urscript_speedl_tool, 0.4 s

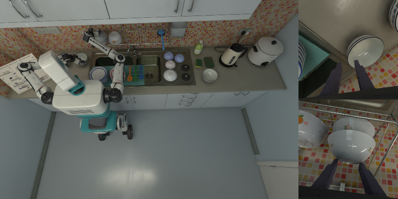R -509 971 1103, -2 53 85, -100 0 -3, 60. L -736 1226 970, 7 84 53, -86 -22 46, 36. Base. Camera 1350, -2 92 39, 100 2 0

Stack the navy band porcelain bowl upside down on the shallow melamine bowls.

speedl(in_tool([0.001, 0.000, 0.004, 0.00, 0.00, 0.00]), a=5) # right
rq_move(154) # right
speedl(in_tool([0.000, 0.000, 0.000, 0.00, 0.00, 0.00]), a=5) # left
rq_move(184) # left
set_base([0.000, 0.000, 0.000])
